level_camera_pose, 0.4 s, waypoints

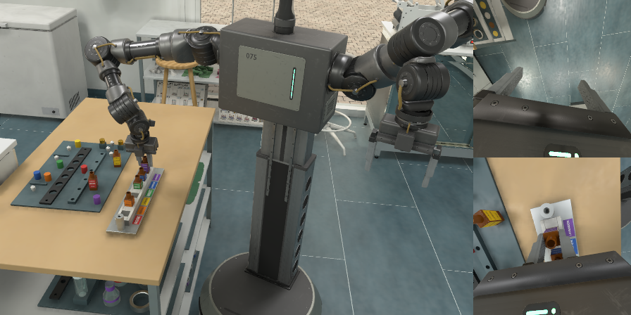R -309 911 1421, 3 97 25, 100 0 -10, 27. L 368 508 791, 0 100 0, 89 0 -46, 110. Base. Camera 990, 2 52 85, 100 -4 0
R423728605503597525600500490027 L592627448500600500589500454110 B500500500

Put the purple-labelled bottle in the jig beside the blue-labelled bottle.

R423732605503597525600500490018
